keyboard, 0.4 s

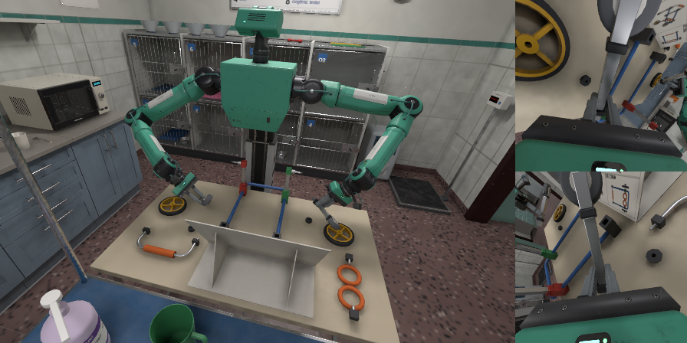R -206 659 813, 75 63 -20, -58 48 -65, 15. L 305 645 794, -63 76 12, -77 -63 -6, 15. Base. Camera 761, 3 52 85, 100 -5 0

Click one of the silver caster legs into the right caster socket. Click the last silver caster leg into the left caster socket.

R> d1 r11 s25 k12 q7 l8 x15 L> a12 r6 s22 k10 e11 j6 x15
